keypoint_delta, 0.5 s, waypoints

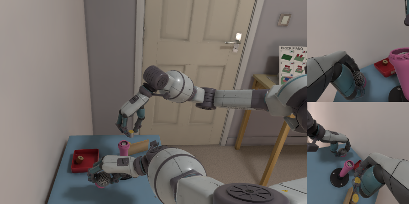R -55 615 850, 0 100 1, -88 1 -48, 18, tips 22 40 152, 34 79 154, 9 78 154. L -143 701 653, -44 88 18, 90 43 12, 48, tips 22 -23 153, 29 -91 155, 6 -91 154. Camera 781, 3 48 87, 100 -6 0

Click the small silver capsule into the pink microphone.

R476455440486500493513499505t503530488i497486495m499485493 L500500500487493498514506502t500488498i499509499m500504499
